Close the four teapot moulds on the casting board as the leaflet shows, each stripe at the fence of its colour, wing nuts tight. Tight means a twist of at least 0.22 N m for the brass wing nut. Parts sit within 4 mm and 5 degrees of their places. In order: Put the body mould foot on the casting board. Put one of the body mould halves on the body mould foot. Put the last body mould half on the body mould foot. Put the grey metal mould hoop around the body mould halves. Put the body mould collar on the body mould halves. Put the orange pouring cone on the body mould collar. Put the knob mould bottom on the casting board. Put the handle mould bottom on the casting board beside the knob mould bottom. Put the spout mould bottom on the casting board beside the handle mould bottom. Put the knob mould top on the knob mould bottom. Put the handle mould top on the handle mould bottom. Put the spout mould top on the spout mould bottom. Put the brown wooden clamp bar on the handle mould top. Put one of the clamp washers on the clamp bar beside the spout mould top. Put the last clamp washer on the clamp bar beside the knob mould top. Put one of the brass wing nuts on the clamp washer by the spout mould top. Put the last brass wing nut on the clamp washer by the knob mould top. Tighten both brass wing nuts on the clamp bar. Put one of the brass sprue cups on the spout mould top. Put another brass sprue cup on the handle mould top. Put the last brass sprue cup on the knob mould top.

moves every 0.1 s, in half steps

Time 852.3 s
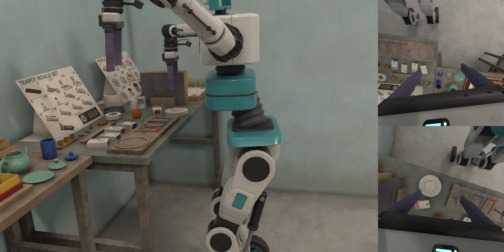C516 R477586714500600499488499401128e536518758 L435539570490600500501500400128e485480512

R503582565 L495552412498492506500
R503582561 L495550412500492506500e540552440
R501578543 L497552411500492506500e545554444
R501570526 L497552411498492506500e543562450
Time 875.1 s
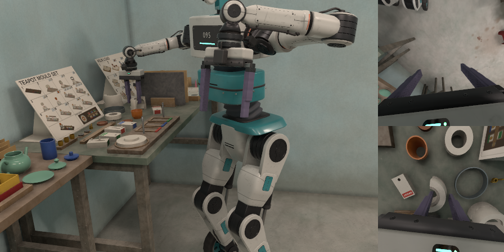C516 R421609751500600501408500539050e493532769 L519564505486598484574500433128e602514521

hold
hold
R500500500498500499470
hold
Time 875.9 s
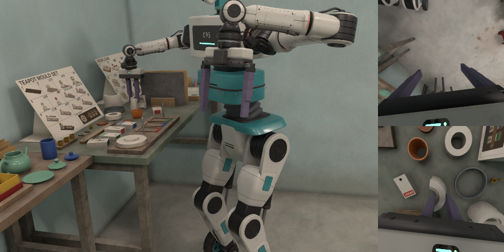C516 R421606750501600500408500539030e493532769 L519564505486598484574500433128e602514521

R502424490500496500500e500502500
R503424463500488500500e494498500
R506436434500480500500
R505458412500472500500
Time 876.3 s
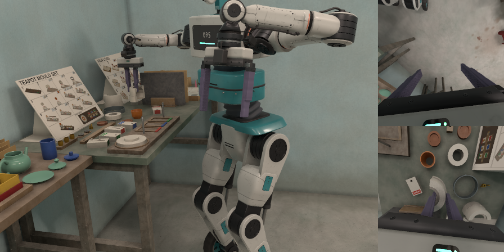C516 R422591743500600500405500531030e492532769 L519564505486598484574500433128e602514521

R508480398501468498500
R509490392501468498500e452492492
R511492391498466499500e444492485
R511490391498466499500e437490480
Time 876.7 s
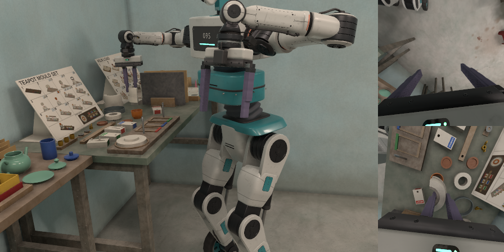C516 R424588720500600501400500506030e481530767 L519564505486598484574500433128e602514521

R509490390498468499500
R509492390498468499500
R511492393498466499500
R511490393498466499500
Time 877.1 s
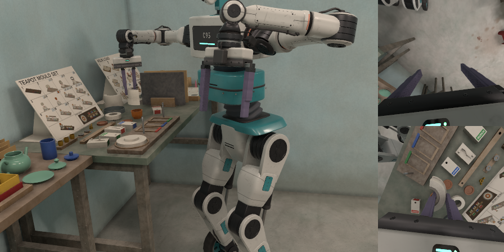C516 R426586696500600501402500481030e465525760 L519564505486598484574500433128e602514521

R509490392498466499500
R509490390498466499500
R509490392500468500500
R511490393500468500500e427468417
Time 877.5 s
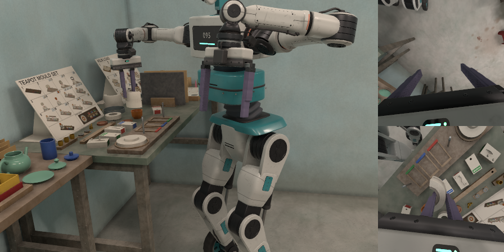C516 R428584673500600502410501457030e446519745 L519564505486598484574500433128e602514521

R509490392497466501500
R509490392497466501500
R511492393498466499500
R511492393498466499500
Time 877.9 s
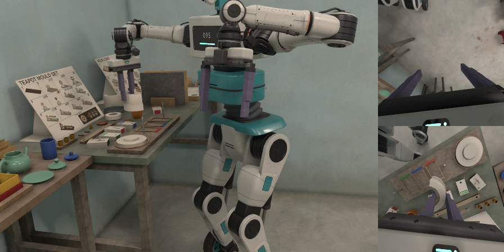C516 R430582649500600501424501435030e433514723 L519564505486598484574500433128e602514521

R509494392498468499500
R509498392500468500500e475486392
R509504392499466502500e483488391
R510514395497468501500e491498398
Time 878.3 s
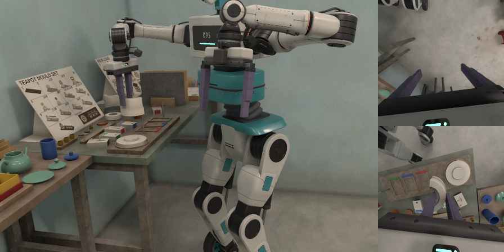C516 R432582625500600502442502418030e427511699 L519564505486598484574500433128e602514521

R510522395497468501500
R507526396497468501500
R507528398497468501500
R507532413498472499500
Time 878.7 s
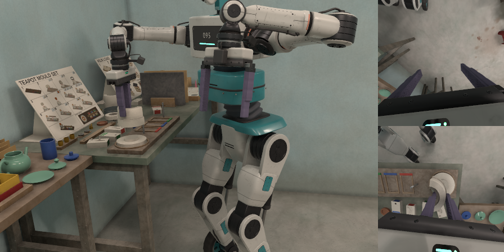C516 R435588603500600501464501407030e428514677 L519564505486598484574500433128e602514521

R504534433499480502500
R502532462499488502500
R499528487
R498516499
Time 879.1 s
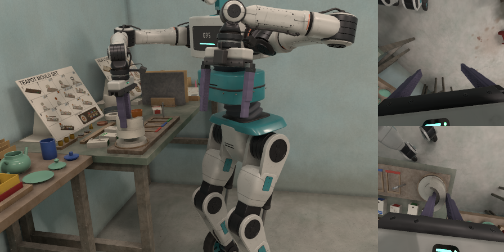C516 R436595593500600501474501404030e431518667 L519564505486598484574500433128e602514521

hold
hold
hold
R497502501
R497508503
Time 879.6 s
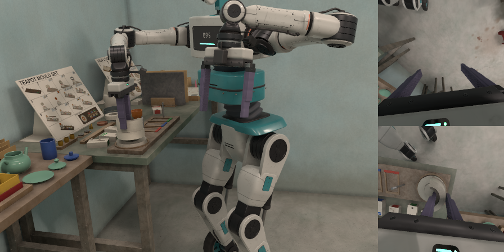C516 R435596593500600501473501404030e430519667 L519564505486598484574500433128e602514521

R496516505499502502500
R498518506
R500514506
R500508504
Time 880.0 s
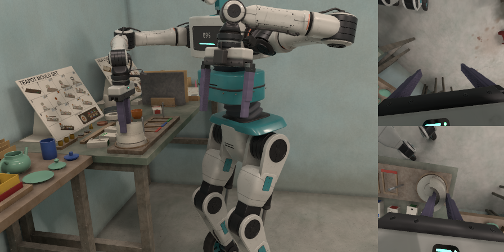C516 R435600594499600501473500404030e430521668 L519564505486598484574500433128e602514521

hold
hold
hold
R500500500500500500510
R500500500500500500509
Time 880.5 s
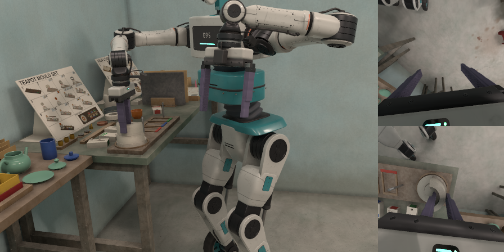C516 R435600594499600500473500404033e430521668 L519564505486598484574500433128e602514521

hold
hold
hold
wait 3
R500488500
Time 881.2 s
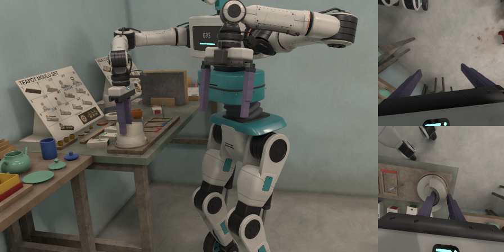C516 R435600595499600501473500404039e430521668 L519564505486598484574500433128e602514521

R499472502500500500511
R498450506500504500500
R496438518500510500500
R487456553500524500500
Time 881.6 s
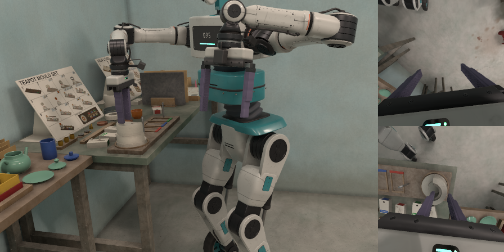C516 R434589597499600500467500406050e429516671 L519564505486598484574500433128e602514521

R476484585500540500500
R472498603500548500500e486490599
R471500605501548498500e493492604
R472504603501548498500e500498603
